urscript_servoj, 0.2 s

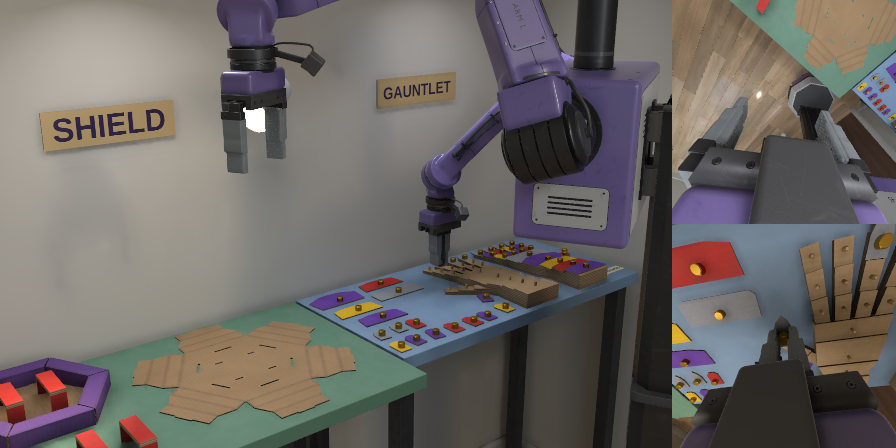R joints 111 64 28 103 -75 -54 74, 428 -390 73, 0 0 -100, -44 -90 0, 14. L joints 162 -15 -35 102 49 -86 -14, 445 382 467, 0 0 -100, 0 -100 0, 94. Torso joints 832. Base. Camera -135 1314 687, 42 -86 -28, -90 -44 -2
servoj([1.9311, 1.1193, 0.4963, 1.7942, -1.3173, -0.9403, 1.2948]) # right
rq_move(216) # right
servoj([2.8191, -0.2691, -0.6182, 1.7780, 0.8599, -1.5080, -0.2429]) # left
rq_move(0) # left
set_torso([0.832])
set_base([0.000, 0.000, 0.0000])

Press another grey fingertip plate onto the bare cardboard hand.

servoj([1.8757, 1.1671, 0.5432, 1.5872, -1.1685, -0.9632, 1.0016]) # right
rq_move(229) # right
servoj([2.8170, -0.2692, -0.6181, 1.7799, 0.8592, -1.5031, -0.2458]) # left
set_torso([0.834])
